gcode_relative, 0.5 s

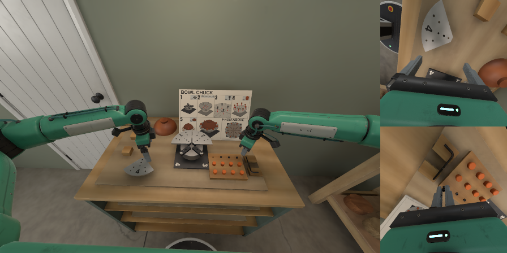R 538 -254 87, 1 0 -100, -78 63 0, 8. L 505 207 132, 0 0 -100, 97 23 0, 107. Base. Camera 140 3 604, 75 3 -66, 3 -100 0

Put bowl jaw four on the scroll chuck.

T1 G91 G1 X-0.1 Y0.7 Z0.3 A0.0 B0.0 C0.0 S0.0
T2 G91 G1 X-37.7 Y55.1 Z-32.5 A0.0 B0.2 C-11.6 S110.0
